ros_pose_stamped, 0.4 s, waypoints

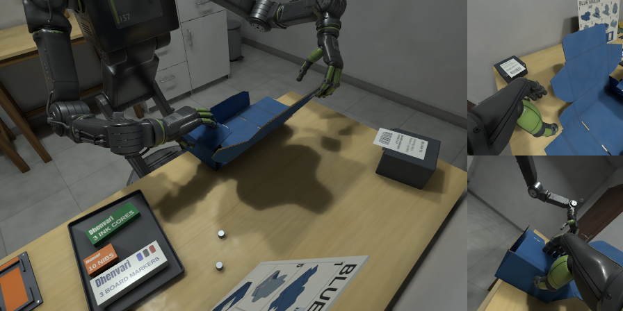R 468 -87 863, -1 51 -86, -4 86 51, 58, tips 15 11 124, 21 83 125, 4 84 125, -12 83 121, -28 86 109. L 594 229 926, -22 -50 -84, -96 25 10, 69, tips 15 -5 124, 21 -88 126, 4 -89 125, -13 -89 121, -27 -87 110. Base. Camera 965 -392 1327, -55 47 -70, 68 73 -5
right_pose: {position: {x: 0.4680, y: -0.0873, z: 0.8635}, orientation: {x: 0.022, y: -0.965, z: -0.263, w: 0.001}}
right_gripper: {position: 0.0579}
right_thumb: {thumb_x: 0.0150, thumb_y: 0.0106, thumb_z: 0.1243}
right_index: {index_x: 0.0210, index_y: 0.0829, index_z: 0.1253}
right_middle: {middle_x: 0.0043, middle_y: 0.0841, middle_z: 0.1248}
right_ring: {ring_x: -0.0124, ring_y: 0.0832, ring_z: 0.1215}
right_little: {little_x: -0.0275, little_y: 0.0855, little_z: 0.1091}
left_pose: {position: {x: 0.5936, y: 0.2288, z: 0.9259}, orientation: {x: 0.598, y: -0.750, z: 0.133, w: 0.250}}
left_gripper: {position: 0.0686}
left_thumb: {thumb_x: 0.0148, thumb_y: -0.0048, thumb_z: 0.1240}
left_index: {index_x: 0.0210, index_y: -0.0883, index_z: 0.1257}
left_middle: {middle_x: 0.0042, middle_y: -0.0885, middle_z: 0.1253}
left_ring: {ring_x: -0.0126, ring_y: -0.0891, ring_z: 0.1215}
left_little: {little_x: -0.0267, little_y: -0.0872, little_z: 0.1097}
base: {forward: 0.0000, left: 0.0000, turn_left: 0.000}

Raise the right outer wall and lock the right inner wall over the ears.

right_pose: {position: {x: 0.4673, y: -0.0898, z: 0.8593}, orientation: {x: 0.021, y: -0.966, z: -0.257, w: 0.003}}
right_gripper: {position: 0.0425}
right_thumb: {thumb_x: 0.0151, thumb_y: 0.0106, thumb_z: 0.1243}
right_index: {index_x: 0.0210, index_y: 0.0830, index_z: 0.1253}
right_middle: {middle_x: 0.0043, middle_y: 0.0741, middle_z: 0.1248}
right_ring: {ring_x: -0.0124, ring_y: 0.0834, ring_z: 0.1215}
right_little: {little_x: -0.0275, little_y: 0.0854, little_z: 0.1088}
left_pose: {position: {x: 0.6050, y: 0.1822, z: 0.9194}, orientation: {x: 0.592, y: -0.748, z: 0.159, w: 0.255}}
left_thumb: {thumb_x: 0.0148, thumb_y: -0.0049, thumb_z: 0.1240}
left_index: {index_x: 0.0208, index_y: -0.0885, index_z: 0.1256}
left_middle: {middle_x: 0.0042, middle_y: -0.0887, middle_z: 0.1253}
left_ring: {ring_x: -0.0126, ring_y: -0.0888, ring_z: 0.1217}
left_little: {little_x: -0.0278, little_y: -0.0911, little_z: 0.1084}
